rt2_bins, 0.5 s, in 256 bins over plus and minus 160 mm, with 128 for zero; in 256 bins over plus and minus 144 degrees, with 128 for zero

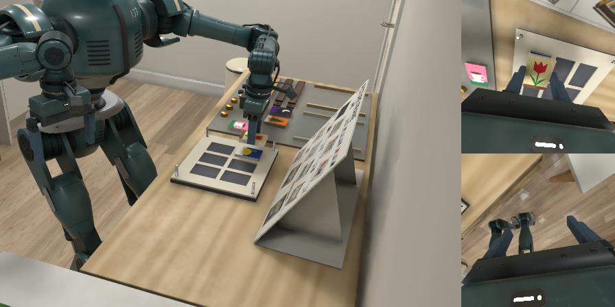R 327 -302 975, 0 -1 -100, 0 -100 1, 110. L 461 183 879, -1 1 -100, 41 -91 -1, 49. Base. Camera 1136 -782 1504, -53 68 -51, 76 64 7

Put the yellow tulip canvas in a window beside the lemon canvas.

0 128 128 128 128 128 128 0 141 84 103 128 128 128 165 128 128 128
